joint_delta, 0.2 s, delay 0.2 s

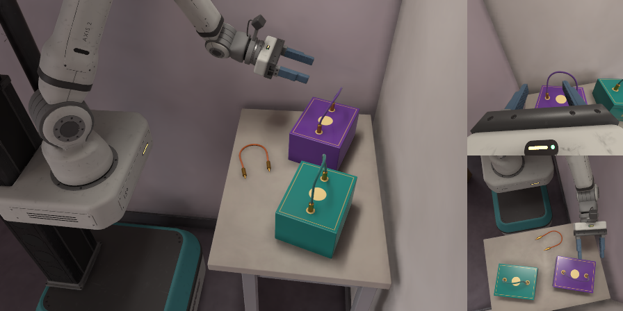R joints -42 27 125 -121 59 -24, 586 256 917, 96 -12 -26, -13 -99 -1, 70. Torso joints 375. Camera 575 -630 1498, -15 69 -71, 99 15 -6

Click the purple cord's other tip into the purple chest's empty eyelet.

R499497499503500497500
